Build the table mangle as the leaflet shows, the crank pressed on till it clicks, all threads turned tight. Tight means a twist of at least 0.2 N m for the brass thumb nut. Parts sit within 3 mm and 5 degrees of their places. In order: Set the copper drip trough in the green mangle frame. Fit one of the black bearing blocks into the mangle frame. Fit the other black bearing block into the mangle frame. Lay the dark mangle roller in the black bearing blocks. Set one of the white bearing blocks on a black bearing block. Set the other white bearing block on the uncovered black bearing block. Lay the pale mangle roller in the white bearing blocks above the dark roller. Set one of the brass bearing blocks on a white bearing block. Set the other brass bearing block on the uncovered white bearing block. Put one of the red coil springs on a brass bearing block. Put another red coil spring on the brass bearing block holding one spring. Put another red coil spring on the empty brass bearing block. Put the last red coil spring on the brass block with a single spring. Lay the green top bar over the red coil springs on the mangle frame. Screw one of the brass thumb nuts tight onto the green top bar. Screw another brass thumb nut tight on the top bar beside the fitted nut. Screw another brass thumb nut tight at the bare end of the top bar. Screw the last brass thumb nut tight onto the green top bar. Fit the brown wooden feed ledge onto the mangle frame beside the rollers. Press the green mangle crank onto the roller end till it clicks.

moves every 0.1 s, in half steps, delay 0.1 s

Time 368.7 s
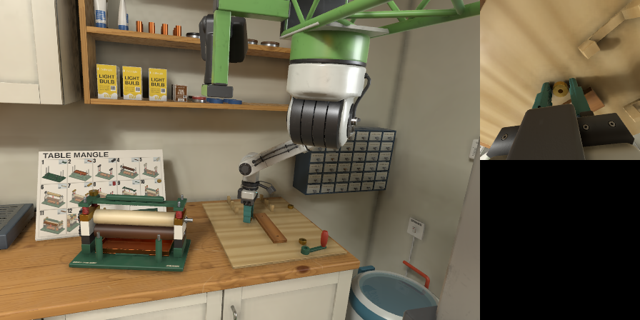C514 R516627527500600500523500597026e577524483

hold
hold
hold
R500488500
R499476498
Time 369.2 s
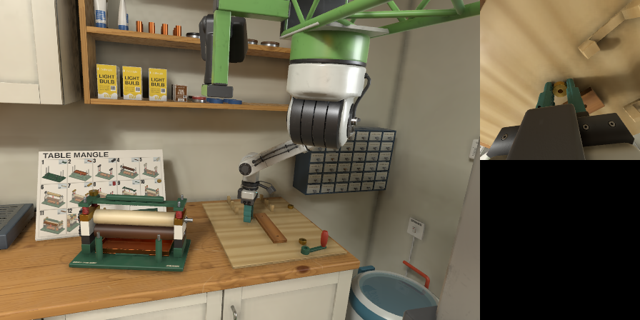C514 R516627527500600500523500597026e577524483

R491458492500496500500
R479446486500492500500
R459440475500484500500e492458507
R441442464500478500500e480456510
